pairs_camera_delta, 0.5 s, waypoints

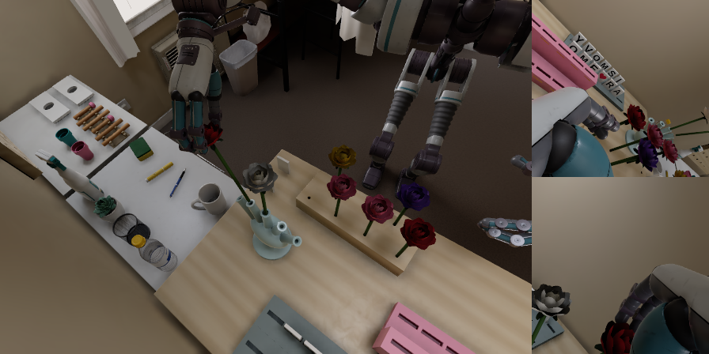R -115 -83 563, 6 78 62, -26 61 -75, 57, tips 21 18 153, 30 98 154, 5 94 154. L 479 33 577, -77 -38 51, 48 -87 8, 119, tips 21 14 152, 30 -130 154, 6 -130 154. Base. Camera 807, -11 -53 -84

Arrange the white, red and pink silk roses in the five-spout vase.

R: position x=+6 y=+12 z=+11 grip=-15 thumb thumb_x=+0 thumb_y=+10 thumb_z=-1 index index_x=+0 index_y=-5 index_z=-1 middle middle_x=+0 middle_y=-3 middle_z=-1 | L: position x=+0 y=+0 z=+0 thumb thumb_x=+0 thumb_y=+0 thumb_z=+0 index index_x=+0 index_y=+0 index_z=+0 middle middle_x=+0 middle_y=+0 middle_z=+0 | base forward=+0 left=+0 turn_left=+0.0
